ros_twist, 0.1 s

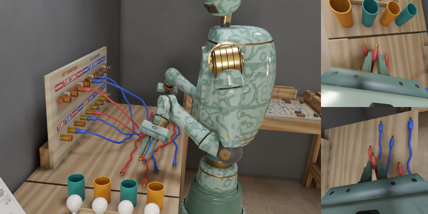R 316 -398 914, 29 -47 -83, -95 -25 -19, 15. L 310 260 906, 32 45 -83, 92 -36 16, 15. Base. Camera 165 1324 1460, 9 -94 -32, -99 -11 6

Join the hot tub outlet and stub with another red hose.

right_twist: {linear: {x: -0.015, y: 0.207, z: 0.040}, angular: {x: 0.05, y: -0.05, z: 0.40}}
right_gripper: {position: 0.000}
left_twist: {linear: {x: 0.108, y: -0.077, z: 0.013}, angular: {x: 0.09, y: 0.10, z: -0.87}}
left_gripper: {position: 0.000}
cmd_vel: {linear: {x: 0.000, y: 0.000}, angular: {z: 0.00}}
